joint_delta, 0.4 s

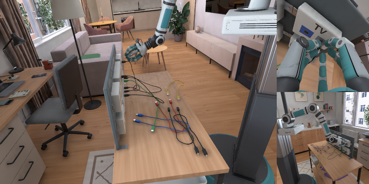R joints 4 67 94 -45 -51 123, 767 90 1048, 77 50 -41, 41 -87 -28, 24, tips 0 -20 147, 19 -6 147, 12 16 147, -12 16 147, -20 -6 147. Torso joints 943. Base. Camera 107 1088 1410, 45 -75 -48, -88 -47 -9

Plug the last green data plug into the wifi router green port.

R533441595482468477501t500500500i500500500m500500500r500500500l500500500
